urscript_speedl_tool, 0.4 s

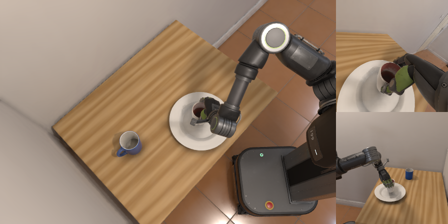R 81 993 415, -34 94 8, 22 0 98, 68, tips 17 9 114, 25 95 111, 6 91 115, -11 91 111, -28 89 95. Camera 1106, -5 92 39, 100 5 0

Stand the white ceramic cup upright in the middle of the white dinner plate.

speedl(in_tool([-0.013, 0.000, 0.028, 0.00, 0.00, 0.00]), a=5)
rq_move(94)
set_thumb([0.000, 0.000, 0.000])
set_index([0.000, 0.000, 0.000])
set_middle([0.000, 0.000, 0.000])
set_ring([0.000, 0.000, 0.000])
set_little([0.000, 0.000, 0.000])
